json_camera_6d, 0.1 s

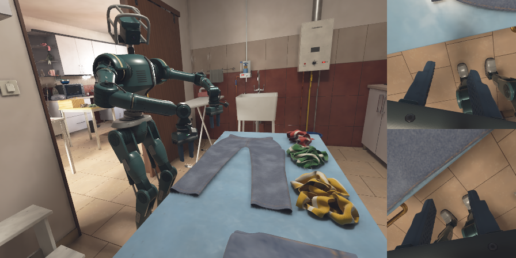R -30 123 854, 7 96 26, -75 22 -63, 44. L 137 -23 1213, 8 96 26, -75 23 -62, 44. Base. Camera 1172, -8 -96 -25
{"right": {"position": [-0.030, 0.123, 0.854], "rotation": [0.662, 0.145, -0.736, -0.746, 0.225, -0.627], "gripper": 0.044}, "left": {"position": [0.137, -0.023, 1.213], "rotation": [0.659, 0.144, -0.738, -0.748, 0.229, -0.623], "gripper": 0.044}, "base": [0.000, 0.000, 0.000]}

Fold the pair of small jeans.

{"right": {"position": [-0.029, 0.123, 0.835], "rotation": [0.559, 0.173, -0.811, -0.826, 0.204, -0.525], "gripper": 0.044}, "left": {"position": [0.143, -0.022, 1.203], "rotation": [0.556, 0.172, -0.813, -0.827, 0.208, -0.522], "gripper": 0.044}, "base": [0.000, 0.000, 0.000]}
